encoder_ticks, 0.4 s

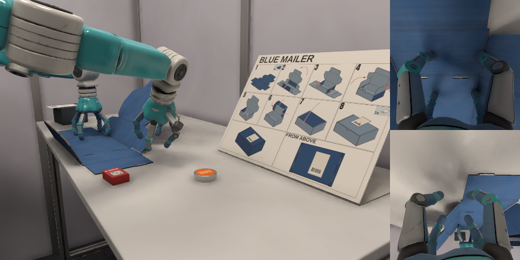R joints 60 40 -59 61 -83 71 66, 562 -195 51, -1 46 -89, -74 59 32, 58, tips 0 -36 123, 35 0 123, 0 36 123, -35 0 123. L joints 58 34 -64 85 -114 86 106, 479 157 15, 0 1 -100, 68 74 1, 105, tips 0 58 123, 58 0 123, 0 -61 123, -58 0 123. Torso joints 521. Base. Camera 247 -930 244, 50 84 -21, 85 -52 -2
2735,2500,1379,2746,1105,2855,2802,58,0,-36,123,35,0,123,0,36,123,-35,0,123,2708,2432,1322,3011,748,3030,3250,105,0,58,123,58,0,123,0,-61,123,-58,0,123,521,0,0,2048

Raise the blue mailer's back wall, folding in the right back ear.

2756,2407,1373,2628,1121,2853,2769,59,0,-36,124,36,0,123,0,36,123,-36,0,123,2702,2429,1315,3008,738,3024,3253,88,0,58,123,58,0,124,0,-51,124,-57,0,123,520,0,0,2048
